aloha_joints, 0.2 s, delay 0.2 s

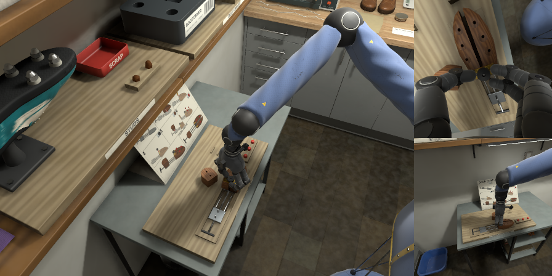R joints 123 16 -126 100 -59 26 16, 779 -28 89, 1 0 -100, -90 43 -1, 25, tips 0 -25 159, 15 23 160, -15 23 160. Torso joints 552. Base. Camera 536 659 1150, 29 -60 -74, -91 -41 -3
[2.148, 0.279, -2.203, 1.741, -1.030, 0.459, 0.288, 0.17, 0.000, -0.025, 0.159, 0.015, 0.023, 0.160, -0.015, 0.023, 0.160, 0.552, 0.000, 0.000, 0.000]

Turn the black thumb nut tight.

[2.217, 0.226, -2.316, 1.756, -0.896, 0.504, -0.477, 0.17, 0.000, -0.024, 0.158, 0.015, 0.023, 0.160, -0.015, 0.023, 0.160, 0.552, 0.000, 0.000, 0.000]
